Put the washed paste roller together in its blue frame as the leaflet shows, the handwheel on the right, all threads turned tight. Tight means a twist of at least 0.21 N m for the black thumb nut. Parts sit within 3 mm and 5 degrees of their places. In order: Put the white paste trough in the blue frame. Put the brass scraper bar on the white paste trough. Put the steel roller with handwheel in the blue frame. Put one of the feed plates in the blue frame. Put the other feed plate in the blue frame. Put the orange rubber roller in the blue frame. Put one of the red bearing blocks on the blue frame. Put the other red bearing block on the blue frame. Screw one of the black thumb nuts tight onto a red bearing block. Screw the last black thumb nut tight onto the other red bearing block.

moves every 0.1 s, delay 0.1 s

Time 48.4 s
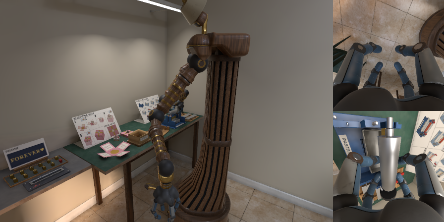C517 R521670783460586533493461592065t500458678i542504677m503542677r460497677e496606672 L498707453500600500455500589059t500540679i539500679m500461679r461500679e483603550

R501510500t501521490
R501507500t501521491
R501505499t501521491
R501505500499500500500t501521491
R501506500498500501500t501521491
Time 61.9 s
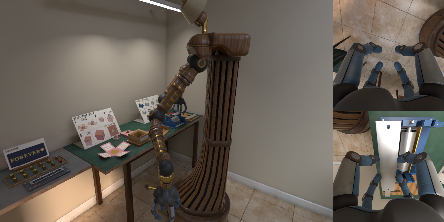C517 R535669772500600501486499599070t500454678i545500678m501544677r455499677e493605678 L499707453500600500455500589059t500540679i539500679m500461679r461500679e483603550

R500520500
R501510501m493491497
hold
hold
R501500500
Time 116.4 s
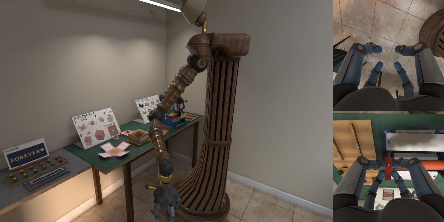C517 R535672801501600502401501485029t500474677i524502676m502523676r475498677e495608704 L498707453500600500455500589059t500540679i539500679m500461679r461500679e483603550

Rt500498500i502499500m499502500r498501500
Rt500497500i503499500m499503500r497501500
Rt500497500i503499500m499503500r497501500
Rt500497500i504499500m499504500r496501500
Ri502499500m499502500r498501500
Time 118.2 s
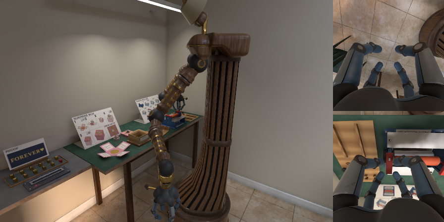C517 R535664803501600503401501485042t500469679i531500679m500531679r469500679e493606707 L498707453500600500455500589059t500540679i539500679m500461679r461500679e483604550

R498500548t500501500i499500500m500499500r501500500e502490544
R497502552t500502499i496500498m500496498r504500498e502487546
R496501551t500505498i493500497m500492497r508500497e503485545
R497501550501501501500t500500501i501500501m500501501r499500501e504483543
R497500550e506482543
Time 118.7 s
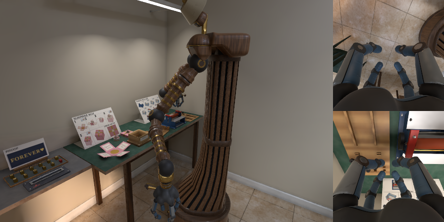C517 R532662827501600500401501485032t500473677i526500677m500525677r475500677e494600731 L499707454500600500455500589059t500540679i539500679m500461679r461500679e483603550

R496500550e508481542
R496502550501500500500e511480541
R496504550e514479542
R496511546501500501500e518482538
R497521539e521487532
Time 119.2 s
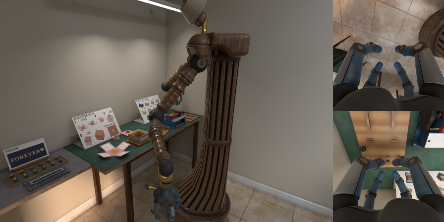C517 R530663855501600499401501486037t500472679i528500679m500528679r472500679e500588757 L499707453500600500455500589059t500540679i539500679m500461679r461500679e483603550

R498530529e522493524
R498536517e520500514
R498534507
R499526501
R499516499
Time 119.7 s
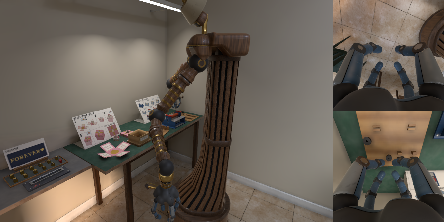C517 R529679869501600498401500486037t500472679i529500679m500528679r472500679e512584770 L499707454500600500455500589059t500540679i539500679m500461679r461500679e483603550

hold
hold
hold
hold
hold
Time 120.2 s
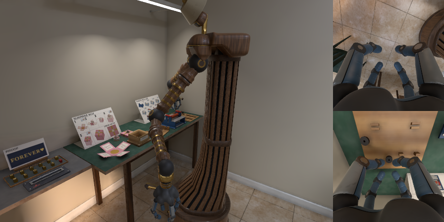C517 R529683869500600500401500486037t500472679i529500679m500528679r472500679e514585770 L498707454500600500455500589059t500540679i539500679m500461679r461500679e483603550

hold
R500498498
hold
hold
hold
R501508498
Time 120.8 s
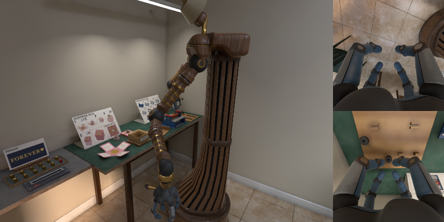C517 R528683869500600500401500486037t500472679i529500679m500528679r472500679e513586770 L498707454500600500455500589059t500540679i539500679m500461679r461500679e483603550

R501519498
R501527498
R501528499
R501523499
R501516499
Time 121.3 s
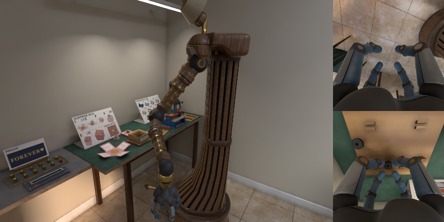C517 R528696868500600499401500486037t500472679i529500679m500528679r472500679e520587772 L499707454500600500455500589059t500540679i539500679m500461679r461500679e483603550

R501507499
R500501498
hold
Rt500503500i498501501m500497500r503500500
Rt500509500i493502501m500491500r509500500
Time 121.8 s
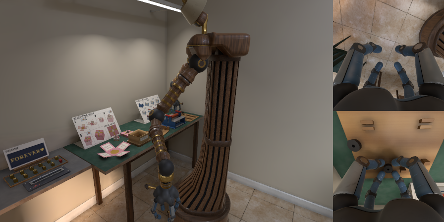C517 R528699868500600500401500485037t500472679i528498678m500528679r472500679e523588773 L498707454500600500455500589059t500540679i539500679m500461679r461500679e483603550

Rt500513500i489502500m500487500r512500500
Rt500503499i497502499m500497499r503500499
Rt500505497i491501495m500491495r509500495
Rt500510493i485500491m499483489r516500490
Rt500514492i480500489m499479488r521500488
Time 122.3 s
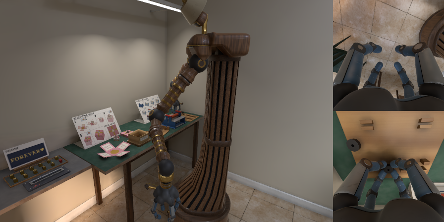C517 R528699868500600500401500486022t500479679i521500678m501521679r479500678e522588773 L499707454500600500455500589059t500540679i539500679m500461679r461500679e483603550

Ri482500490
hold
Rt500509496i488500494m499486493r514500493
hold
R501497499t500509495
R501491499
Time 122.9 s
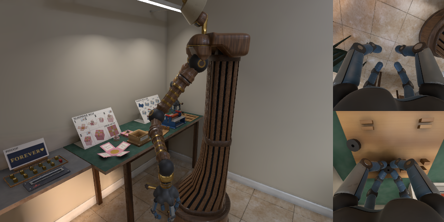C517 R528699868500600500401500486021t500480678i520499678m500520678r480500678e522588773 L499707454500600500455500589059t500540679i539500679m500461679r461500679e483603550

R501482499e487497496
R501471499e480495494
R500461499t500510495i487500493m499484492r515500492e478494493
R500455499t500512494i485499492m499482490r517500491e479493493
R501450499t500513493i483499491m499480489r519500489e480490495
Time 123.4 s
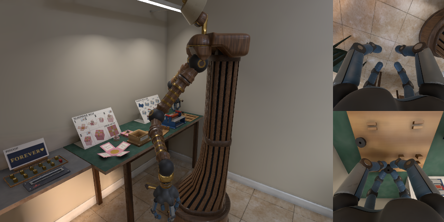C517 R528687868500600500401500486020t500480678i520499678m500520678r480500678e514587769 L498707454500600500455500589059t500540679i539500679m500461679r461500679e483604550

R501450495t500514492i482499490m499479488r520501488e480491493
R499453488e478494489
R497463475499498500500i482500490e476502479
R494474464499495500500e477510469
R493486455499494499500e479516461
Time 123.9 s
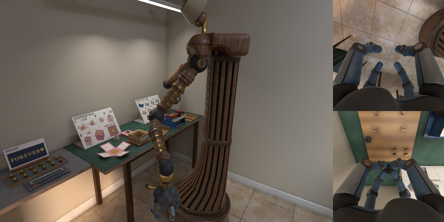C517 R527662863499600501401500485020t500480678i520499678m500520678r480500678e501585762 L499707454500600500455500589059t500540679i539500679m500461679r461500679e483604550

R492495451499494499500e483520457
R492499449499494500500e487521455
R492500449498494500500e490520455
R493500450498494500500e493519455
R492501450498494500500e495518454
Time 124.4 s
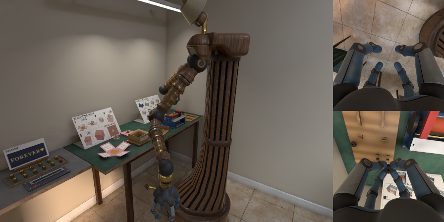C517 R523659837500600502404500473020t500480678i520499678m500520678r480500678e493596737 L498707453500600500455500589059t500540679i539500679m500461679r461500679e483603550

R492501450498494500500e498516453
R492500450498495500500e500515453
R492500450498495500500e501513453
R492500450498494500500e500508453
R492500451498494500500e489495454
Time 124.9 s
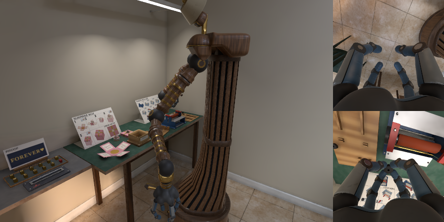C517 R518659809500600502407500464020t500480678i520499678m500520678r480500678e492605709 L499707453500600500455500589059t500540679i539500679m500461679r461500679e483604550

R492500451498494500500e487491453
R491501450498494500500e495495451
R492501450498494499500e500497450
R492500451498494499500i482499490r519499489e502495450
R492500452498494500500e503492450
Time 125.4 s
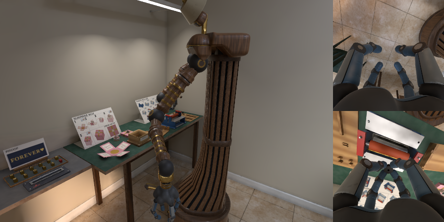C517 R513659782500600501412500453020t500480678i520499678m500520678r480500678e490603681 L498707453500600500455500589059t500540679i539500679m500461679r461500679e483603550

R492501454498494500500e504489451
R493502458499495500500e504487455
R495506473499497499500
R498510488
R500508497498499500500
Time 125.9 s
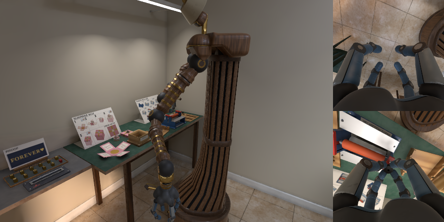C517 R509659758500600502416501445020t500480678i520499678m500520678r480500678e492598656 L499707453500600500455500589059t500540679i539500679m500461679r461500679e483603550

hold
R501501501
hold
hold
hold
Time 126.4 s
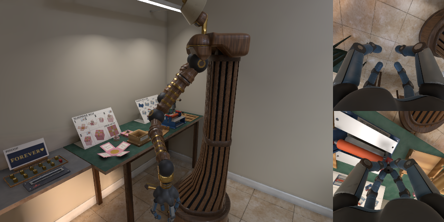C517 R509662758500600500417500444020t500480678i520499678m500520678r480500678e493598656 L498707453500600500455500589059t500540679i539500679m500461679r461500679e483603550

hold
hold
R502500502
R502501503m498479487r519500489
hold
hold
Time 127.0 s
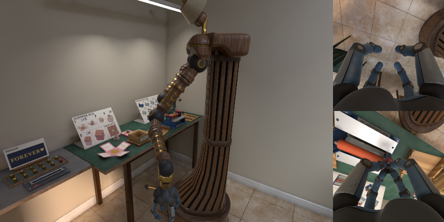C517 R509662758500600500417500444020t500480678i520499678m500520678r480500678e493598656 L498707453500600500455500589059t500540679i539500679m500461679r461500679e483603550

R502505501
R502510501
R502510501
R501508501
R501507501
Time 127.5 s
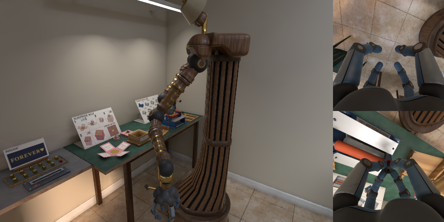C517 R509665758500600500417500444020t500480678i520499678m500520678r480500678e494599656 L498707453500600500455500589059t500540679i539500679m500461679r461500679e483603550

R501505501
R501503501
hold
hold
R502502502
R502503502500504500500
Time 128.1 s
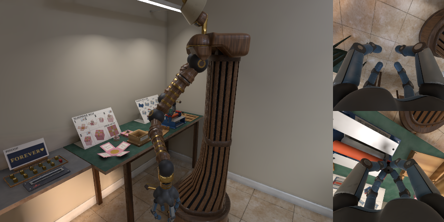C517 R509667758500600500417500444020t500480678i520499678m500520678r480500678e494599656 L498707453500600500455500589059t500540679i539500679m500461679r461500679e483603550

R502503502500524500500
R502503502500544500500e460466508
R501503501500553500500
R501503501500555500500e457456516
R501503502500555500500
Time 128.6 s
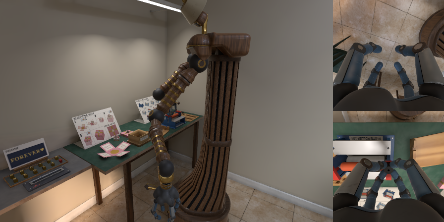C517 R509667758499600500400499497020t500481678i520499678m501520678r480501678e480587660 L498707453500600500455500589059t500540679i539500679m500461679r461500679e483603551

R502503502500555499500e463455524
R502502501500555499500
R502502502500555500500t499514492i482499490m496479488r518498490e471455529
R502503502500555500500
R502502502500555499500e478454535
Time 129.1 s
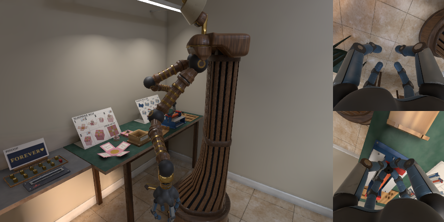C517 R509667758499600500447499585020t500481678i520499678m501520678r481500677e461563674 L498707453500600500455500589059t500540679i539500679m500461679r461500679e483604551

R502502502500555499500
R502503501500555500500e486457540
R502502501500555500500
R502502501499555500500
R502502501499555500500e497461545
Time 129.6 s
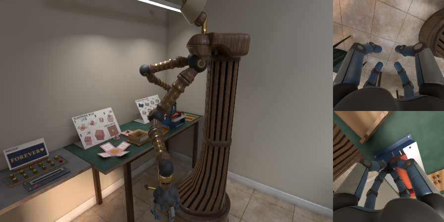C517 R509667758499600500547500588020t500480678i520498678m501519678r480500677e452539695 L498707453500600500455500589059t500540679i539500679m500461679r461500679e483603550

R502502501500554499500e501459548
R502502501500552499500i483501491
R502502501500549500500e505478531
R502502501499548500500e502492512
R501502501499548500500e500498502
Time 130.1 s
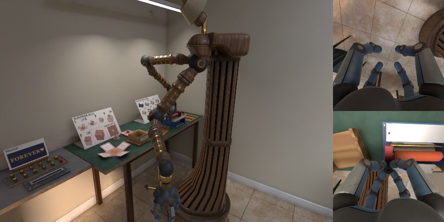C517 R509668758499600501600501508020t500480678i519499678m500519678r480499678e452521718 L499707453500600500455500589059t500540679i539500679m500461679r461500679e483604550

R501502501500548499500e500500499
R502502501500548500500e500502499
R502502501500548500500e500503498
R501502502500547500500e500502498
R501502501500547500500e501502500
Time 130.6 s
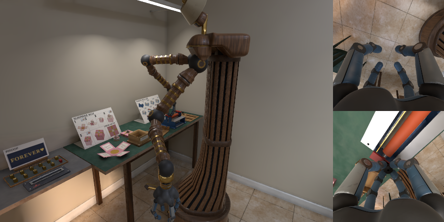C517 R509668758500600500567501426020t500480678i519499678m499519678r480499678e452521719 L498707453500600500455500589059t500540679i539500679m500461679r461500679e483604550

R501502501500548500500t499515491i484498491r519500489e501502500
R501502502499548500500e500501500
R501502502499548500500e500501500
R502502502500548500500e500501500
R502502501500541500500e500502499
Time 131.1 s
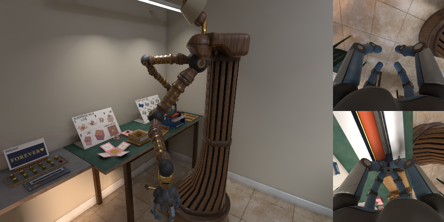C517 R509668758500600500482500402020t500481677i519499678m500520678r480500678e452520719 L498707453500600500455500589059t500540679i539500679m500461679r461500679e483603550

R501502501500523500500
R501502502
R501502502500501500500
hold
Rt499510495i489499495m499486493r513500494
Rt500502499i497500499m500497499r503500499
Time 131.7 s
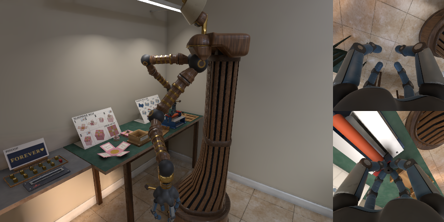C517 R509668758500600500447500415020t500480678i520499678m500520678r480500678e452520719 L498707453500600500455500589059t500540679i539500679m500461679r461500679e483604550

Rt500499500i501500500m500501500r499500500
Rt500499500i501500500m500501500r499500500
Rt500498499i502500499m500501499r498500499
Rt500497500i502500500m500502500r498500500
Rt500496500i504499500m499503500r496500500
Rm499503500
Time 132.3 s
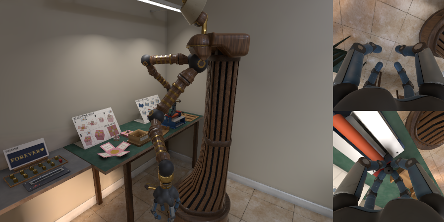C517 R509668758500600500447500416027t500477677i523499678m500524678r477500678e452520719 L498707453500600500455500589059t500540679i539500679m500461679r461500679e483604550

Rt500499500i502500500r498500500
Rt500499500i502501500m500502500r499500500
R501499500t500498501r499500501
R501498500i502501501r498500501
R500498500500493500500t500498501m501501501
R501499500500473500500
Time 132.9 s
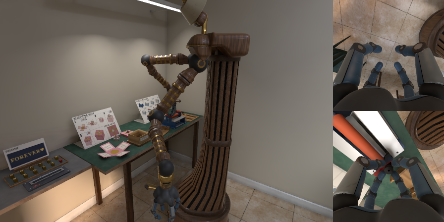C517 R509668758500600500447500415033t500474678i526500678m499527678r473500679e452520719 L498707453500600500455500589059t500540679i539500679m500461679r461500679e483604550

R501500500500454500500i501500500e494532454
R501500501500447500500
R501500500500446500500
R501500500500446501500
R501501501500446501500
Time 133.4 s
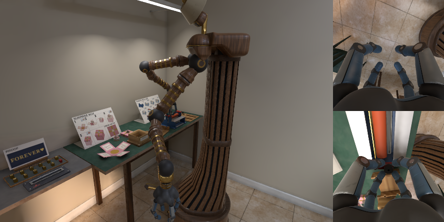C517 R509667758501600500524500403035t500473679i528500679m500528679r473500679e451536698 L498707453500600500455500589059t500540679i539500679m500461679r461500679e483603550

R502501502500446501500
R502501501500446501500
R501501501500446501500
R501500501500447501500
R502500501500447501500
